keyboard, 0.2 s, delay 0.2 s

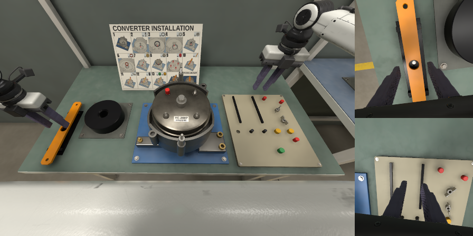R 363 407 424, -1 100 -1, 99 1 -11, 32. L -498 470 271, 0 100 0, 100 0 0, 61. Base. Head 0 57. Camera 518, 0 84 54, 100 0 0

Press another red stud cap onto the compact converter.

R> d30 f25 w7 q2
